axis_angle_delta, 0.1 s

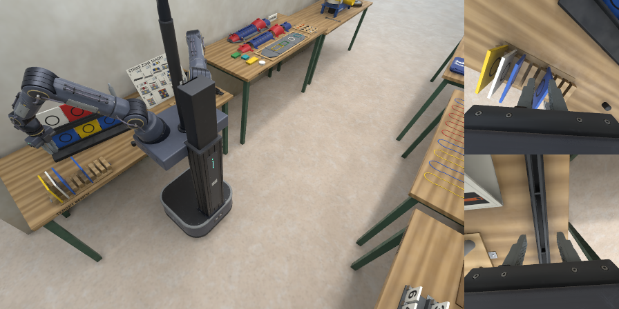R 503 -595 816, 0 0 -100, -1 -100 0, 50. L 375 546 939, 0 0 -100, 40 -92 0, 22. Base. Camera -808 525 1825, 42 -49 -76, -75 -66 2

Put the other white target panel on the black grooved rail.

right position: 0.0 0.0 0.0
left position: -3.5 4.1 -2.6; rotation: 0.00 0.01 -1.00 10.5
